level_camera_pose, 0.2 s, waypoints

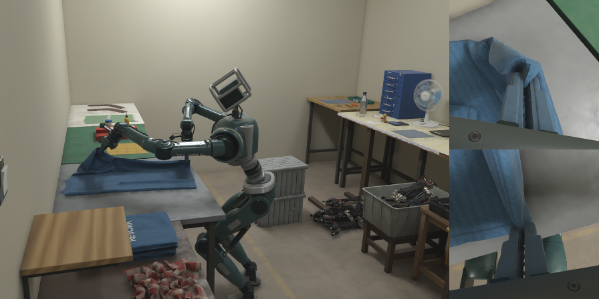R -202 786 2345, -1 100 0, -20 0 98, 4. L -658 704 2231, -64 70 32, 46 2 89, 5. Base. Camera 1639, 1 29 96, 100 -2 0
R450696836499600500480500598004 L335676808436570532546502589005 B500500500

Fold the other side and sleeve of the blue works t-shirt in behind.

R450695833499600500480500598002 L336675802439572532548501588002
